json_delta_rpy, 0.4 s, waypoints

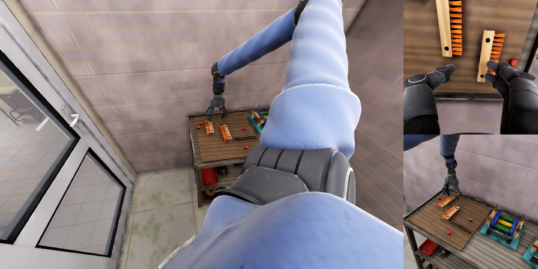R 598 -730 104, -1 -1 -100, 63 78 -1, 65, tips 0 -45 176, 15 43 178, -15 43 178. Base. Head -46 44. Camera 112 -69 736, 49 -51 -71, -72 -69 0

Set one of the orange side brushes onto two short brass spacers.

{"arm": {"position": {"x": 25.5, "y": 45.1, "z": -11.8}, "rotation": {"roll": 0.3, "pitch": -0.3, "yaw": -0.5}, "thumb": {"thumb_x": 0.0, "thumb_y": -0.3, "thumb_z": 0.0}, "index": {"index_x": 0.0, "index_y": -0.3, "index_z": -0.1}, "middle": {"middle_x": 0.0, "middle_y": 0.3, "middle_z": 0.0}}}
